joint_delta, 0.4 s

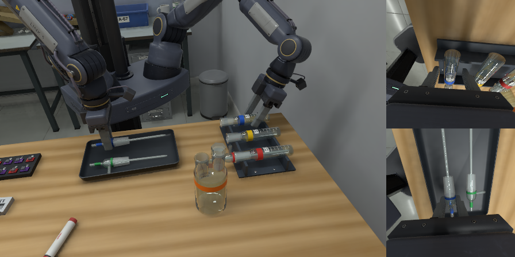R joints 14 18 9 124 -36 42 -36, 355 -259 45, 0 0 -100, 85 -53 0, 23. L joints -5 56 -5 62 7 76 57, 562 115 49, -25 -36 -90, 83 -56 0, 56. Torso joints 457. Camera 968 -453 498, -63 52 -58, 66 75 -5

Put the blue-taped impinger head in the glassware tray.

R479543476504451475558477 L489461498432499606519500
